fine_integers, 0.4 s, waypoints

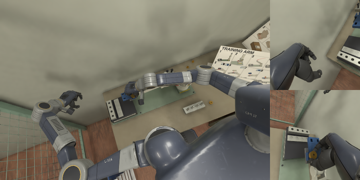R 421 250 282, 0 0 -100, 53 85 0, 10, tips 14 28 124, 15 62 125, 6 44 64, -10 41 57, -22 41 52. L 473 560 363, 0 -1 -100, -87 50 0, 21, tips 15 -22 124, 15 -72 125, 6 -43 74, -10 -40 66, -22 -39 60. Base. Camera 98 245 1065, 41 -3 -91, -34 -93 -13
42143,25022,28172,-8603,-30206,13,1036,1402,2761,12401,1525,6219,12537,646,4373,6401,-961,4091,5702,-2162,4121,5152,47267,55960,36279,15709,-27166,62,2105,1516,-2171,12417,1530,-7236,12490,649,-4316,7380,-998,-3995,6605,-2152,-3906,5960,0,0,0

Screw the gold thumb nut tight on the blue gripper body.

42201,24990,28179,-19430,-24764,50,0,1794,4574,11888,1830,4305,11832,646,4543,6246,-1024,4345,5565,-2129,4119,5138,47266,55968,36282,15824,-27144,-23,2220,1522,-2179,12418,1522,-7224,12486,648,-4323,7397,-1000,-3997,6621,-2100,-3909,5902,-7,-4,2
